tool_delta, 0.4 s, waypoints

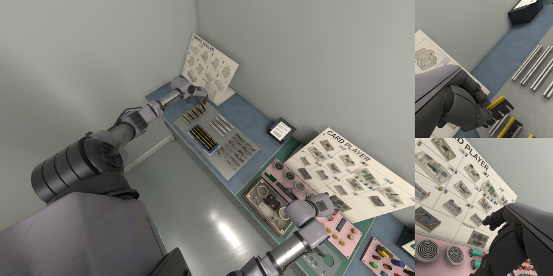R 488 731 31, 39 92 3, 89 -38 26, 96, tips 15 -12 123, 26 105 124, 5 106 125, -16 106 122, -40 102 103. L -31 763 607, 5 100 3, -92 6 -39, 0, tips 15 -40 124, 21 -53 125, 5 -53 124, -12 -41 58, -27 -38 54. Base. Camera 869, 0 90 43, 100 0 0

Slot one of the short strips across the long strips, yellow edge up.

R500500500 L550520472501505573500t503482493i499510495m500508496r500499498l500498498 B500500500
